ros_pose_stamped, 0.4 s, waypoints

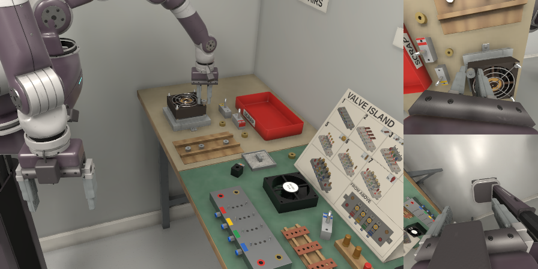R 218 -343 300, 0 0 -100, -100 -6 0, 94. L 490 423 103, 0 0 -100, -100 -1 0, 26. Base. Camera 455 -880 799, 2 84 -55, 100 -1 2
right_pose: {position: {x: 0.2179, y: -0.3433, z: 0.2995}, orientation: {x: -0.730, y: 0.684, z: -0.002, w: 0.001}}
right_gripper: {position: 0.0940}
left_pose: {position: {x: 0.4900, y: 0.4234, z: 0.1028}, orientation: {x: -0.712, y: 0.703, z: 0.001, w: 0.002}}
left_gripper: {position: 0.0257}
base: {forward: 0.0000, left: 0.0000, turn_left: 0.000}

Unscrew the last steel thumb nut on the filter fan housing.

right_pose: {position: {x: 0.2181, y: -0.3433, z: 0.2995}, orientation: {x: -0.730, y: 0.684, z: -0.002, w: 0.000}}
left_pose: {position: {x: 0.4901, y: 0.4230, z: 0.1024}, orientation: {x: -0.307, y: 0.952, z: 0.000, w: 0.002}}
base: {forward: 0.0000, left: 0.0001, turn_left: 0.000}
